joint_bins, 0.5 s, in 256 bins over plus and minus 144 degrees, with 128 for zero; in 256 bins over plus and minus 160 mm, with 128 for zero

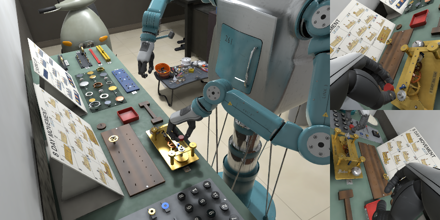R joints 50 83 -69 134 61 -42 17, 347 -262 196, 0 0 -100, 76 65 0, 9, tips 18 30 107, 18 64 107, 6 43 75. L joints 29 33 -57 124 21 -75 34, 370 68 124, 0 0 -100, -83 56 0, 11, tips 15 -35 124, 25 -60 125, 7 -61 125. Torso joints 433. Base. Camera 692 640 717, -34 -73 -59, -89 45 -4

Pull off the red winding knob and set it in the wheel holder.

128 128 128 128 128 128 128 25 128 128 128 128 128 128 128 128 128 130 126 128 125 129 128 127 0 128 133 131 128 126 129 128 126 130 128 128 128 128
